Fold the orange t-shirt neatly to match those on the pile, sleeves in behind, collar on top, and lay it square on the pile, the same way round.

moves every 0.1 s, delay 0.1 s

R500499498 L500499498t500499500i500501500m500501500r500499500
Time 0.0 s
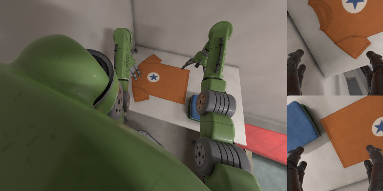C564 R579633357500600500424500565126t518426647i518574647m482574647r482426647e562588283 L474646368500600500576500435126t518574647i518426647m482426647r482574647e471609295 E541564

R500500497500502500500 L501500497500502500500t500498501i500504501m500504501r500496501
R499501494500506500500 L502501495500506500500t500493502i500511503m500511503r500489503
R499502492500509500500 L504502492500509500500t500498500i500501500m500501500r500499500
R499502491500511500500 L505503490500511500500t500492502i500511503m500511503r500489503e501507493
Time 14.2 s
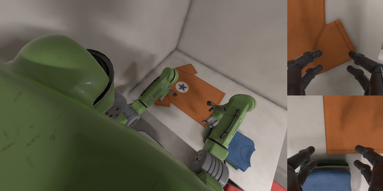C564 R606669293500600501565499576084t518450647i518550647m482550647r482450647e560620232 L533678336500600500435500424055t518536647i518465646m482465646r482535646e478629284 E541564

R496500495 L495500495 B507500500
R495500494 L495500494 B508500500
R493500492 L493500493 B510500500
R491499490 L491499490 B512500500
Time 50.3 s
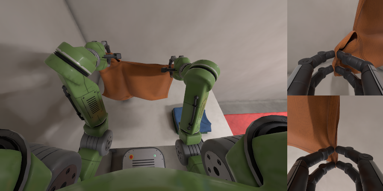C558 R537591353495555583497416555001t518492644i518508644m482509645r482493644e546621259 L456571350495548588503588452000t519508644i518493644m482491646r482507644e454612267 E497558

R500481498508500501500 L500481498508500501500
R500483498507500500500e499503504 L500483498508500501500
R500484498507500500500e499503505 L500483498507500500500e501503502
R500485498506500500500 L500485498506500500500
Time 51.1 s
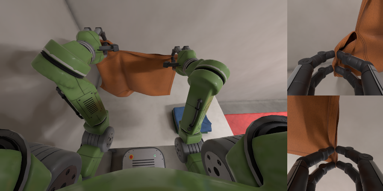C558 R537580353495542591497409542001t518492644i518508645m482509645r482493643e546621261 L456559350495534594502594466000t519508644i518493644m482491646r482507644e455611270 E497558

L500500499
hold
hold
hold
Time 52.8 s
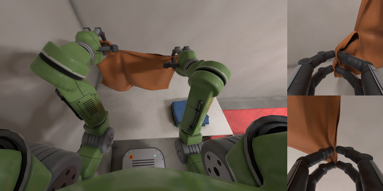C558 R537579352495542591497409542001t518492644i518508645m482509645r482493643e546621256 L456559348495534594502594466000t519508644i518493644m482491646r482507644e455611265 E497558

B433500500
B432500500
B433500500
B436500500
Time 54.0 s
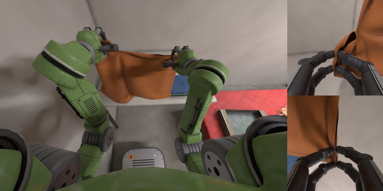C558 R537579354495542591497409542001t518492644i518508645m482509645r482493643e546621263 L456559350495534594502594466000t519508644i518493644m482491646r482507644e455612272 E497558

hold
hold
hold
hold
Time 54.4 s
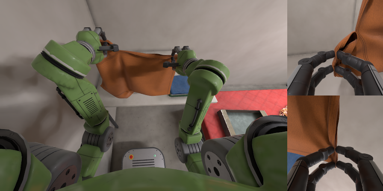C558 R537580353495542591497409542001t518492644i518508645m482509645r482493643e546621260 L456559349495534594502594466000t519508644i518493644m482491646r482507644e455611269 E497558

hold
hold
hold
hold
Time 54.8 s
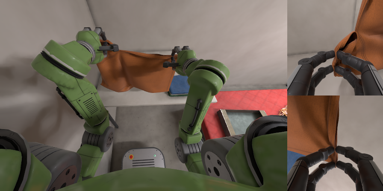C558 R537580353495542591497409542001t518492644i518508645m482509645r482493643e546621261 L456559350495534594502594466000t519508644i518493644m482491646r482507644e455611270 E497558

hold
hold
hold
hold
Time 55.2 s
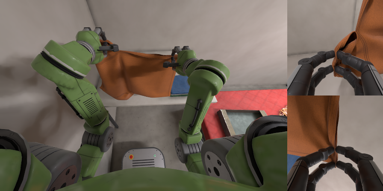C558 R537579353495542591497409542001t518492644i518508645m482509645r482493643e546621261 L456559349495534594502594466000t519508644i518493644m482491646r482507644e455611270 E497558

hold
hold
hold
hold
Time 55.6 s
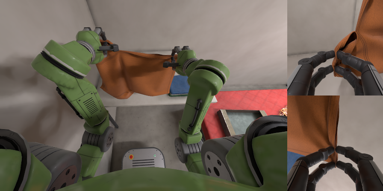C558 R537580353495542591497409542001t518492644i518508645m482509645r482493643e546621261 L456559350495534594502594466000t519508644i518493644m482491646r482507644e455611270 E497558

hold
hold
hold
hold
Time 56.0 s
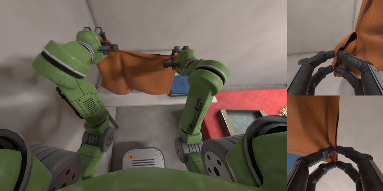C558 R537579353495542591497409542001t518492644i518508645m482509645r482493643e546621261 L456559350495534594502594466000t519508644i518493644m482491646r482507644e455611270 E497558

hold
hold
hold
hold
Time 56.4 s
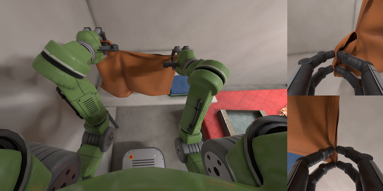C558 R537579353495542591497409542001t518492644i518508645m482509645r482493643e546621261 L456559350495534594502594466000t519508644i518493644m482491646r482507644e455611270 E497558

hold
hold
hold
hold
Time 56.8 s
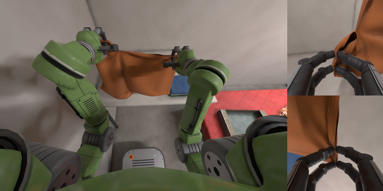C558 R537579353495542591497409542001t518492644i518508645m482509645r482493643e546621261 L456559350495534594502594466000t519508644i518493644m482491646r482507644e455611270 E497558

hold
hold
hold
hold
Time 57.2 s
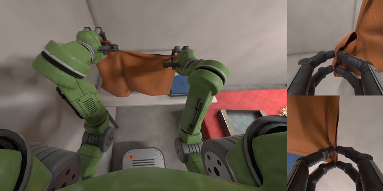C558 R537579353495542591497409542001t518492644i518508645m482509645r482493643e546621261 L456559350495534594502594466000t519508644i518493644m482491646r482507644e455611270 E497558

hold
hold
hold
hold
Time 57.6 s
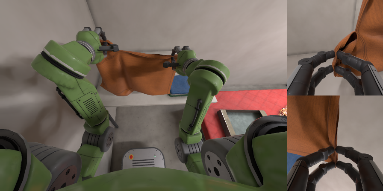C558 R537579353495542591497409542001t518492644i518508645m482509645r482493643e546621261 L456559350495534594502594466000t519508644i518493644m482491646r482507644e455611270 E497558

hold
hold
hold
hold
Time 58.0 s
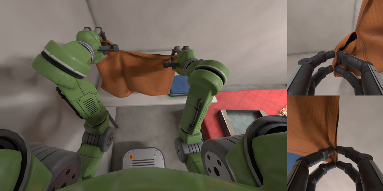C558 R537579353495542591497409542001t518492644i518508645m482509645r482493643e546621261 L456559350495534594502594466000t519508644i518493644m482491646r482507644e455611270 E497558

hold
hold
hold
hold
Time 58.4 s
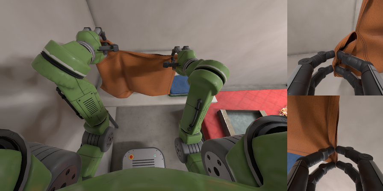C558 R537579353495542591497409542001t518492644i518508645m482509645r482493643e546621261 L456559350495534594502594466000t519508644i518493644m482491646r482507644e455611270 E497558

hold
hold
hold
hold
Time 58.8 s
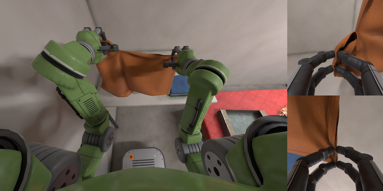C558 R537579353495542591497409542001t518492644i518508645m482509645r482493643e546621261 L456559350495534594502594466000t519508644i518493644m482491646r482507644e455611270 E497558

hold
hold
hold
hold
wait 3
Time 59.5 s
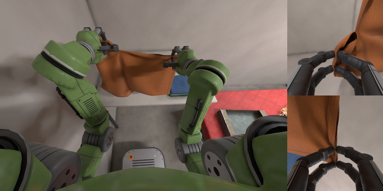C558 R537579353495542591497409542001t518492644i518508645m482509645r482493643e546621261 L456559350495534594502594466000t519508644i518493644m482491646r482507644e455611270 E497558

hold
hold
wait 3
R499505503 L499505502
R498511508 L498511506499500500500
